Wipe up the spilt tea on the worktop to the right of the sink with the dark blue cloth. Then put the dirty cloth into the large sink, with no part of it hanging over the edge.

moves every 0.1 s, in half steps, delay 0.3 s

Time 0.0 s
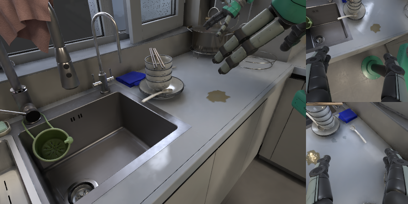C532 R576546490432574497488493599126t500425646i512574647m488574647e666462460 L550526333486582555593492535126t500575645i512426647m488426647e613449266

hold
R491502499498502499500t500506500i500494500m500494500
R477500499498506496500t500512500i500489500m500489500
R451502498498512492500t500511500i500489500m500489500
R427502497497518486500t500509499i500490499m500490499
R408502497496524485500t500507500i500489500m500489500
R397502496496526485500t500506500i500489500m500489500
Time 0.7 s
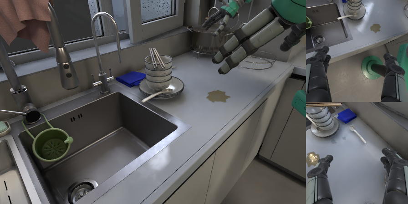C532 R573546490434575498491494599114t500434646i512565647m488565647e664461460 L550526333486582555593493535126t500575645i512426647m488426647e613449266

R391502494497528486500t500506500i500488500m500488500
R389502493496528488500t500506500i500489500m500489500
R389502493497528491500t500507500i500491500m500491500
R389502493498530492500t500508500i500495500m500495500
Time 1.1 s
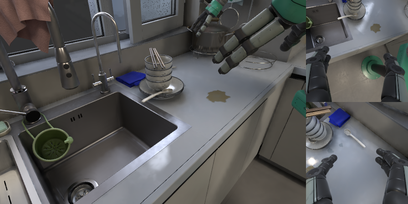C532 R553547490443582505506498600093t500443646i512552647m488552647e639455455 L550526334486582555593493535126t500575645i512426647m488426647e613449266

R387504492500530493500t500509500i500497500m500497500
R390508491500530493500t500498500i500499500m500499500
R390508489500530493500t500503500i500493500m500493500
R390516484499530494500t500500499i500499500m500499500
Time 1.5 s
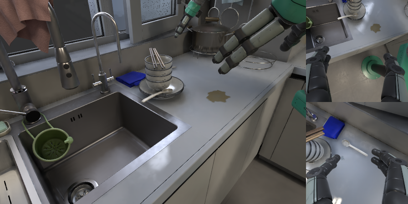C532 R528548488453587515529499596073t500453646i512542647m488542647e602457441 L550526334486582555593493535126t500575645i512426647m488426647e613449266

R394518479499528494500t500505500
R400526477499526494500t500504500
R411528474501524496500t500507500i500496500m500496500e431560507
R419534474499522497500t500513499i500490499m500490499
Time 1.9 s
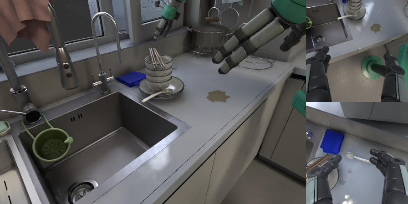C532 R505551485463590523548497588069t500454645i512540647m488540647e580469434 L550526334486582555593493535126t500575645i512426647m488426647e613449266

R420534475498520499500t500501500i500501500m500501500
R424544473499520497500t500497500e430568511 L500500500
R426554470501522498500e424568495
R435564468501524498500e427578487
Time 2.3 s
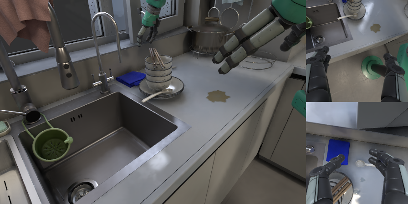C532 R488557479472592528562495578054t500464645i512535646m488535646e566483437 L550526334486582555593493535126t500575645i512426647m488426647e613449266

R447566472501526498500e437586489
R463570468502526501500e450578481
R481574468502530501500
R499564468501528503500 L500500500
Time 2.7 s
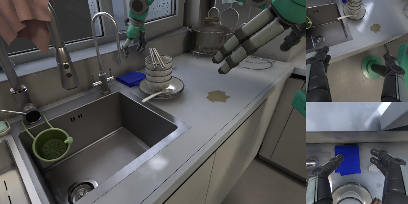C532 R475569473479592532574493567065t500458645i512540647m488540647e551500436 L550526334486582555593493535126t500575645i512426647m488426647e613449266

R514552468503526502500
R518534476503520502500
R516520484502512501500
R510510492500506500500
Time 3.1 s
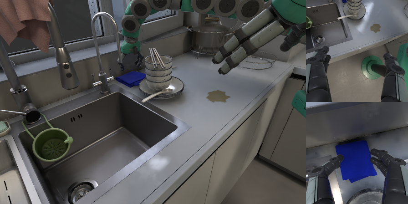C532 R474582467485592536585494552065t500458645i512541647m488541647e546508432 L550526333486582555593493535126t500575645i512426647m488426647e613449266

hold
hold
hold
R500502500
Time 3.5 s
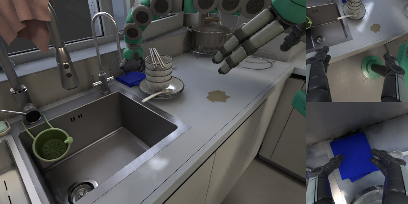C532 R476586464487591538589494545065t500458645i512541647m488541647e546507426 L550526334486582555593492535126t500575645i512426647m488426647e613449266

R500506500
R500510500
R500512500
R500512500
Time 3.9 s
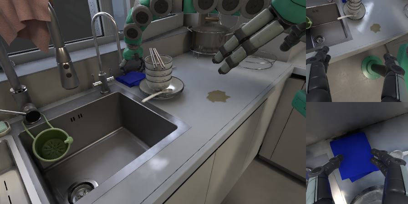C532 R476586464487592538589494545065t500458645i512541647m488541647e546508427 L550526334486582555593493535126t500575645i512426647m488426647e613449266

R500512500
R500512500
R500512500
R500512500
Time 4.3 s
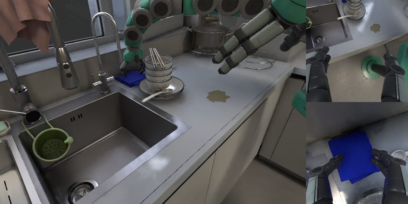C532 R476589464487592538589494545065t500458645i512541647m488541647e545509427 L550526334486582555593493535126t500575645i512426647m488426647e613449266

R500512500
R502512501
R502512501
R500514500
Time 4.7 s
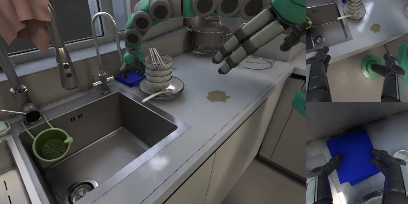C532 R476591464487592538589494545065t500458645i512541647m488541647e545510427 L550526334486582555593493535126t500575645i512426647m488426647e613449266

R500516500m500501500
R500500500t500499500
hold
Rm500501500
